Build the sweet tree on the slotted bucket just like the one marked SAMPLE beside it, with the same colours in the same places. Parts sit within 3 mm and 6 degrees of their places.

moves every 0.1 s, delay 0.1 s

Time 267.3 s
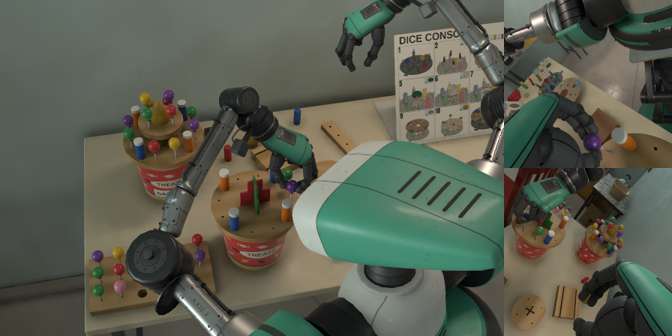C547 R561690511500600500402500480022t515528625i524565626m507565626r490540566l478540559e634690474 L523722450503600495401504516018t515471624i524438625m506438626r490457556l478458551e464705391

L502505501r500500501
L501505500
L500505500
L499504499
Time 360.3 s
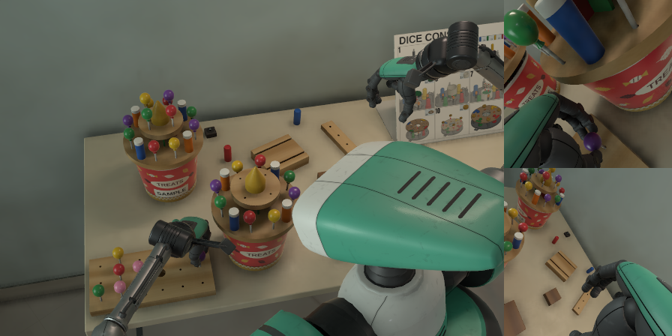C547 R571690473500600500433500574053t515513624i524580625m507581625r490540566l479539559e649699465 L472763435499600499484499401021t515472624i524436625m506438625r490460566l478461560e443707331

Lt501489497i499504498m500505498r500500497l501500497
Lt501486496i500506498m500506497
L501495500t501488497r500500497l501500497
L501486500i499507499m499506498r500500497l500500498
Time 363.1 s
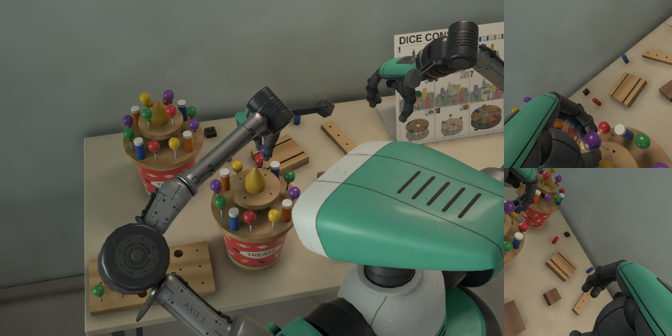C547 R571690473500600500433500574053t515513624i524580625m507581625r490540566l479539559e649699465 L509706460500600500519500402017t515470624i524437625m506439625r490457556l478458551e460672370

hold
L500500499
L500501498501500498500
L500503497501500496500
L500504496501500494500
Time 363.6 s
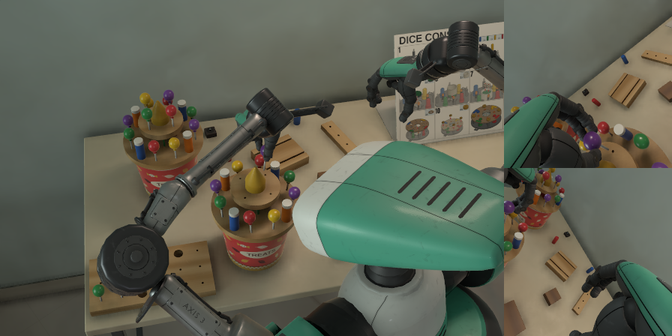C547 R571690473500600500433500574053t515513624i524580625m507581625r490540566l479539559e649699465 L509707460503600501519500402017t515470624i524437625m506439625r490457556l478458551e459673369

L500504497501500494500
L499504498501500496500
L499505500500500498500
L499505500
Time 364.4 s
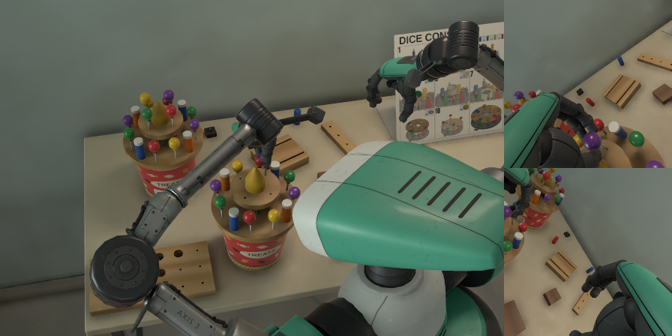C547 R571690473500600500433500574053t515513624i524580625m507581625r490540566l479539559e649699465 L508711459509600501519500402017t515470624i524437625m506439625r490457556l478458551e457676368

L501505499e500498498
hold
hold
L500500500
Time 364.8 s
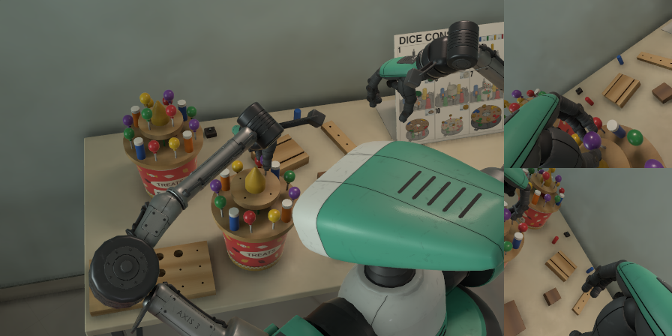C547 R571690473500600500433500574053t515513624i524580625m507581625r490540566l479539559e649699465 L509712459509600501519500402017t515470624i524437625m506439624r490457556l478458551e457676367

Lt501489497m501504499
hold
Lt500494499i499504499m500502500
Lt500499500i499500500m499500500
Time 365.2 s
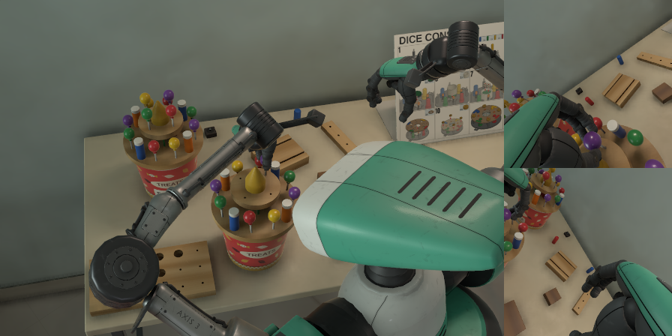C547 R571690473500600500433500574053t515513624i524580625m507581625r490540566l479539559e649699465 L508712459509600501519500402018t515470624i524437625m506439625r490457556l478458551e457676367

Lt500501500i500499500m499499500
Lt500501500i500498500
Lt500502500i500498500m500498500
Lt500503500i500497500m500497500
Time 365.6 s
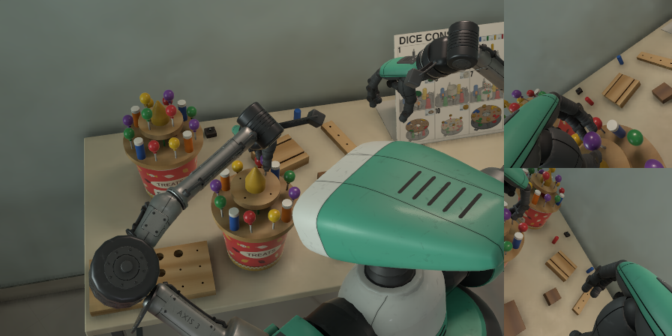C547 R571690473500600500433500574053t515513624i524580625m507581625r490540566l479539559e649699465 L508712459509600501519500402021t514472624i523434626m505437625r490457556l478458551e457676367

Lt500506500i500495500m500493500r500502503l500502503
Lt501504500r500503504
Lm501495500r500500505l501502506
Lr500501504l501500504
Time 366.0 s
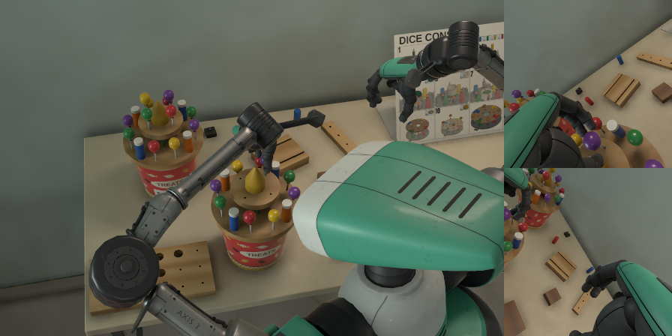C547 R571690473500600500433500574053t515513624i524580625m507581625r490540566l479539559e649699465 L508712459509600501519500402032t515477624i523430626m505431625r490459559l478460553e457676367

Lr500500502l501500502
Lr500500502l500500502
L500493500r500500502
L500483500r500500502l500500502
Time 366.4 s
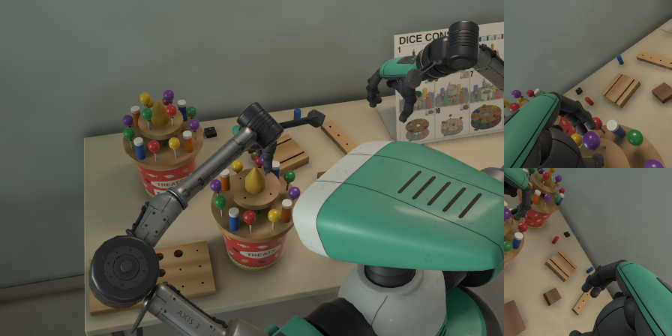C547 R571690473500600500433500574053t515513624i524580625m507581625r490540566l479539559e649699465 L508712459509600501519500402033t515477624i523429626m506429625r490459563l478460558e457676367

L496473499500503500500r500500502
L488468498500508501500r500500502
L475480497500512501500l501501501
L462504495500513501500
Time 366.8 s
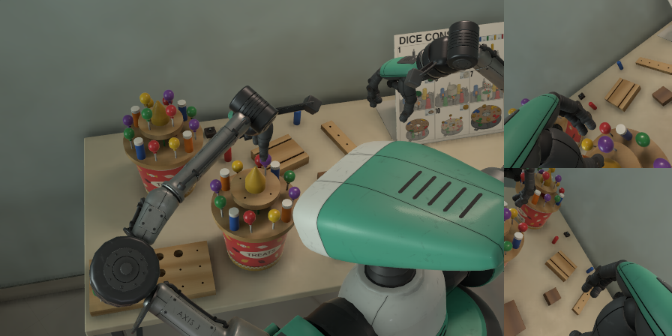C547 R572690473500600500433500574053t515513624i524580625m507581625r490540566l479539559e649699465 L504701458508600501510500400033t515477624i523429626m506429625r490459566l479461559e456675365

L453525494500512501500e479526477
L449532493500512501500e480528476
L450533492500512501500e483528476
L451532491500512502500e486526477
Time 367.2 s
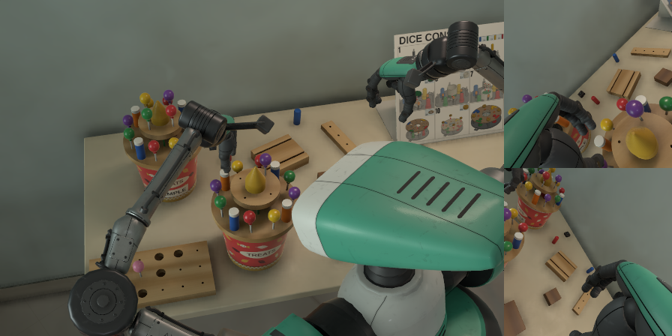C547 R571690473500600500433500574053t515513624i524580625m507581625r490540566l479539559e649699465 L484712456506600499493500400033t515477624i523429626m506429625r490459566l479461560e448686356

L452533489501512502500
L452532486501512501500
L453533483500512501500
L455533480500512502500
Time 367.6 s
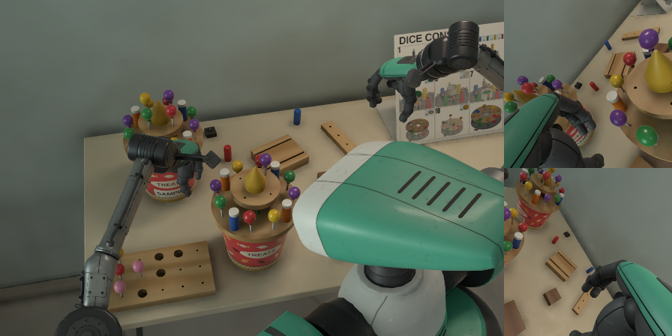C547 R571690473500600500433500574053t515513624i524580625m507581625r490540566l479539559e649699465 L465726450504600499476500403033t515477624i523429626m506429625r490459566l479461560e444697347

L456532477500512502500
L457532475500512501500e498515475
L458532472500512501500
L459532471501512501500
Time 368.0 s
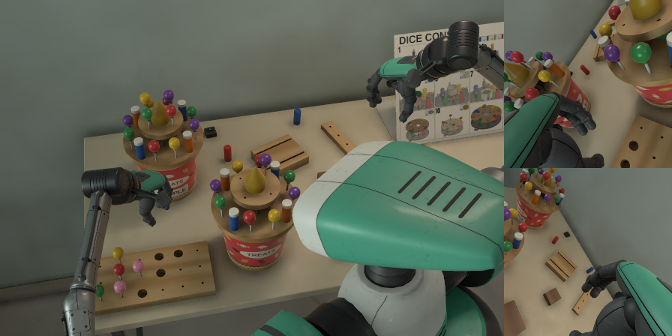C547 R571690473500600500433500574053t515513624i524580625m507581625r490540566l479539559e650699464 L448739440502600499461500408033t515477624i523429626m506429625r490459566l479461560e443704337

L461532471501511501500
L464529473500511502500
L470524477500509502500
L477518482500507501500
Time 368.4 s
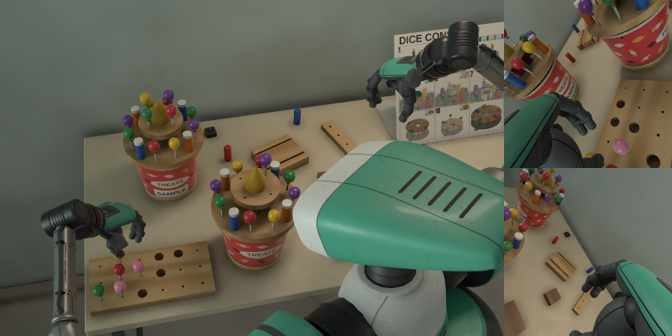C547 R571690473500600500433500574053t515513624i524580625m507581625r490540566l479539559e650699464 L435750430501600500448500414033t515477624i523429626m506429625r490459566l479461560e443709332

L485512489500504500500
L493505495500502500500
hold
hold
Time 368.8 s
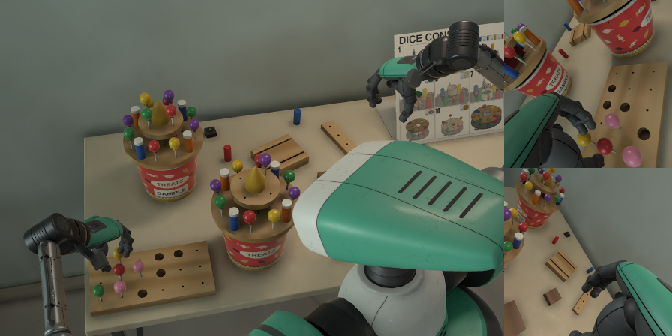C547 R571690473500600500433500574053t515513624i524580625m507581625r490540566l479539559e650699464 L430754426500600500444500417033t515477624i523429626m506429625r490459566l479461560e443711331

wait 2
L501509500
L501518500500500501500
L502523500e500503499
L501519500
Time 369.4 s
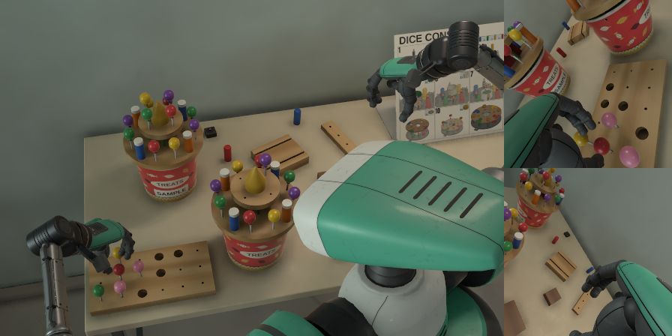C547 R571690473500600500433500574053t515513624i524580625m507581625r490540566l479539559e649699464 L430759426500600500444500417033t515477624i523429626m506429625r490459566l479461560e443712330

L501511500
hold
hold
hold
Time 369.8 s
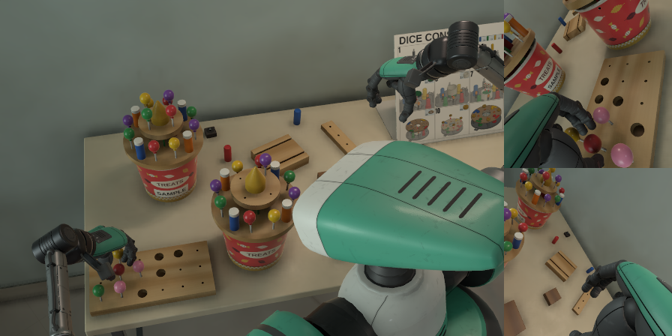C547 R571690473500600500433500574053t515513624i524580625m507581625r490540566l479539559e649699464 L430763426500600500444500417033t515477624i523429626m506429625r490459566l479461560e443713330

L500500500t500496500i500505500m500505500
hold
Lt500496500i500506500m500505500
Lt500496500i500505500m500505500
hold
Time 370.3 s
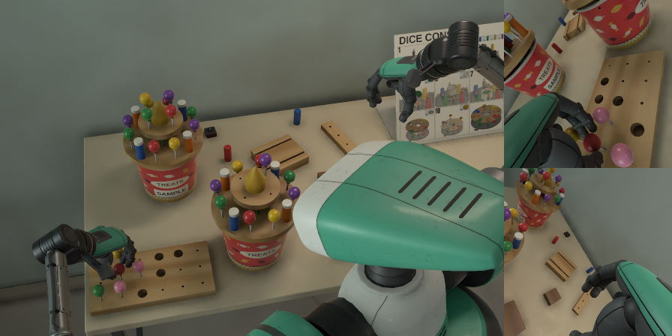C547 R571690473500600500433500574053t515513624i524580625m507581625r490540566l479539559e649699464 L430763426500600500444500417023t515473624i523435626m506435625r490459566l479461560e443713330

Lt500496500
Lt500496499i500503499m500501499
Lt501491497i499505498m500504498r500500497l500500498
Lt501487496i499507497m500506497
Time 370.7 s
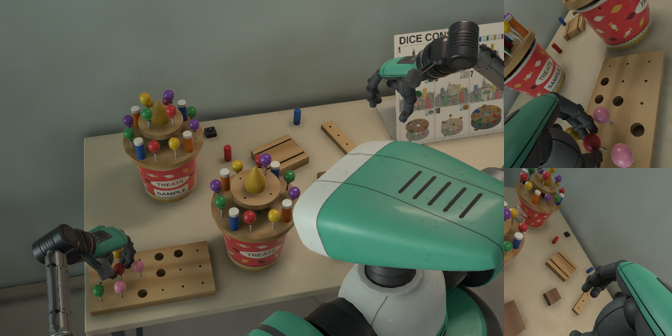C547 R571690473500600500433500574053t515513624i524580625m507581625r490540566l479539559e649699464 L430763426500600500444500417019t515471624i524437626m506437625r490459566l479461560e443713330

Lr500500497l501500497
L500495500t501487497i499507498m499506498r500500497l501499497
L500486500
L500474500r500500497l500500498
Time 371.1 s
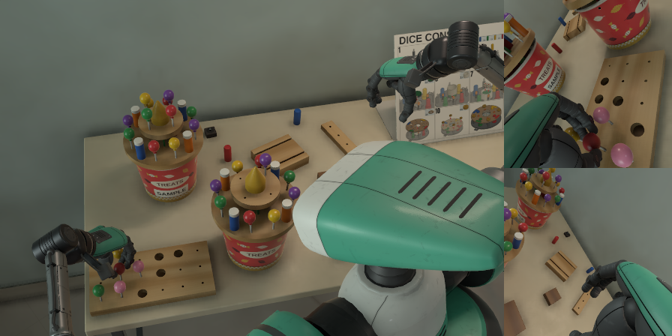C547 R571690473500600500433500574053t515513624i524580625m507581625r490540566l479539559e649699464 L430762426500600500444500417018t515470624i524438625m506438625r490460562l479461556e443712330

L500465499r500500497l500500498
L500456500
L500449500r500499497l500499498
L500443500e499481508
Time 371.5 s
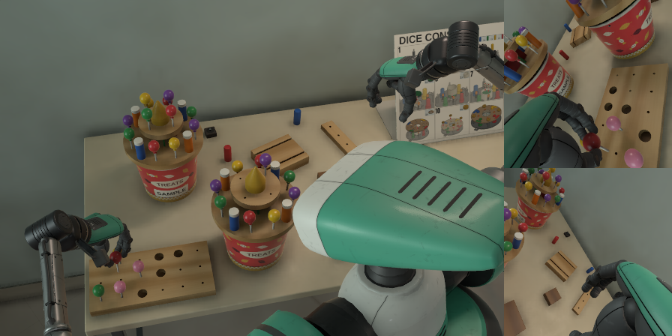C547 R571690473500600500433500574053t515513624i524580625m507581625r490540566l479539559e649699464 L430747426499600500444500417017t515470624i524438625m506438625r490460559l479460553e443708331

L500441500e500478509
L505442500r499499499l500499499
L513445500
L527455499
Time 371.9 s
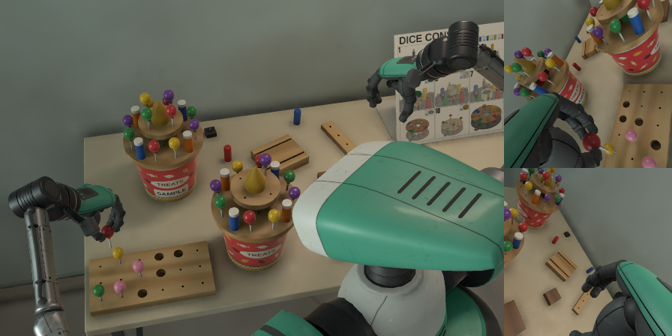C547 R571690473500600500433500574053t515513624i524580625m507581625r490540566l479539559e649699465 L430727426500600500444500417017t515470624i524438625m506438625r490459557l479459552e443702334

L542469499r500499499l500499499
L552481498
L557488498e502492491
L558491500
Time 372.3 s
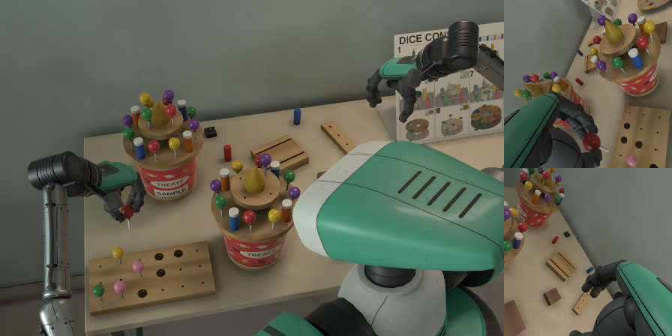C547 R571690473500600500433500574053t515513624i524580625m507581625r490540566l479539559e649699464 L448712426499600500444500417017t515470624i524438625m506438625r490457556l478458551e444697332

L558492503
L558494507
L557492512
L555492516e502486524
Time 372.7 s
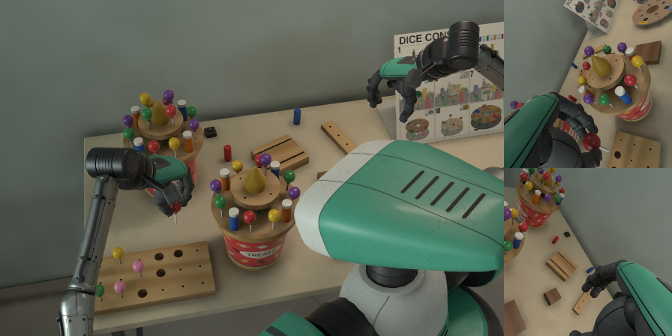C547 R571690473500600500433500574053t515513624i524580625m507581625r490540566l479539559e650699464 L471709428499600500444500417017t515470624i524438625m506438625r490457556l478458551e444694336

L554492519e504483529
L553492522e507483534
L552491525500500499500e509484540
L549492526e512482538
